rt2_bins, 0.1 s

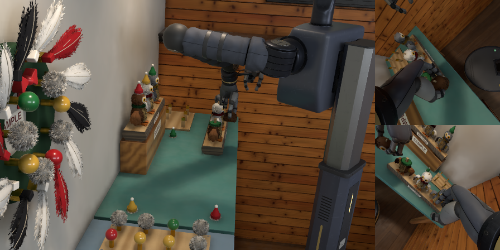R 441 -219 208, 0 0 -100, 71 71 0, 14, tips 14 26 125, 15 68 125, 6 43 74, -10 41 66, -21 39 59. L 348 56 166, -20 34 -92, -44 81 39, 36, tips 15 -21 124, 24 -72 125, 6 -72 125, -10 -43 56, -22 -42 51. Base. Camera -634 1416 775, 62 -69 -37, -73 -68 5

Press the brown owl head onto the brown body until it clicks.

0 128 128 128 128 128 128 217 128 128 128 128 128 128 128 128 128 128 128 128 128 128 128 134 125 130 122 126 103 199 128 128 128 128 128 128 128 128 128 128 128 128 128 128 128 128 128 128
